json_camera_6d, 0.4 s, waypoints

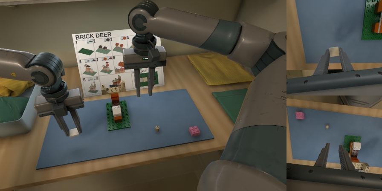R 4 -12 623, 0 74 68, -99 10 -11, 31. L -251 125 618, 1 75 67, 95 -22 23, 31. Camera 585, -1 -74 -67
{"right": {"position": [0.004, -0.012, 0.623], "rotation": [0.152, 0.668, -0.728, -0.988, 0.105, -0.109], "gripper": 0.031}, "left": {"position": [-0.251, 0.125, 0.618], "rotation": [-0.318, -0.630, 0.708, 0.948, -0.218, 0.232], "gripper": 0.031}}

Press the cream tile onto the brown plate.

{"right": {"position": [0.057, 0.101, 0.668], "rotation": [0.099, 0.666, -0.739, -0.995, 0.070, -0.070], "gripper": 0.032}, "left": {"position": [-0.141, 0.010, 0.645], "rotation": [-0.224, -0.647, 0.729, 0.975, -0.154, 0.163], "gripper": 0.000}}
